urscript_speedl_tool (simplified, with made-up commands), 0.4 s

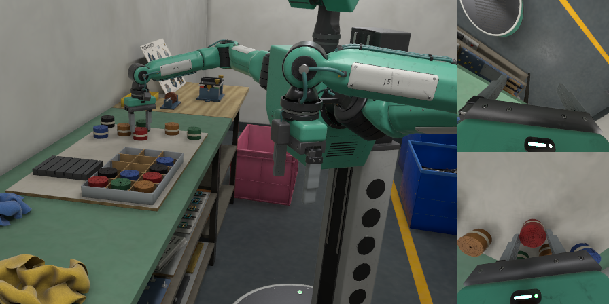R -311 538 1736, 0 100 0, -80 0 -60, 56. L 132 325 769, 0 100 0, 32 0 -95, 110. Base. Camera 594, 2 34 94, 100 -5 0

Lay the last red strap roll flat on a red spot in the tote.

right: speedl(in_tool([0.012, 0.005, -0.081, 0.00, 0.00, 0.00]), a=5)
right: rq_move(148)
left: speedl(in_tool([0.000, 0.000, 0.000, 0.00, 0.00, 0.00]), a=5)
left: rq_move(0)
set_base([0.000, 0.000, 0.000])
